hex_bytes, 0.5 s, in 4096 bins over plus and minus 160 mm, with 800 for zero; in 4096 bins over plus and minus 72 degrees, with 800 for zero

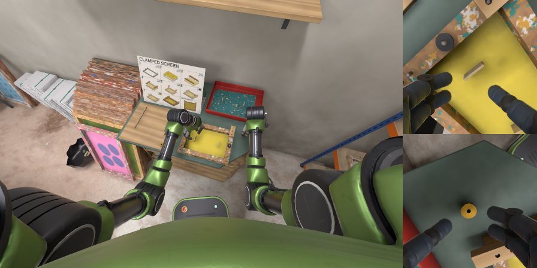R 272 788 448, -3 100 -5, -53 -6 -85, 40, tips 0 -29 145, 12 28 146, -12 28 147. L -41 780 412, 0 100 -2, 87 1 49, 41, tips 0 30 145, 12 -28 147, -12 -29 146. Base. Head -5 62. Camera 859, 0 88 47, 100 0 0

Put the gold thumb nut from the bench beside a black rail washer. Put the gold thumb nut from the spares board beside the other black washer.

7DD7EF8FB800800800AEA800800800800800800800800800A9621881C80E7F154AAC9800800800800800800800800800800800800800800
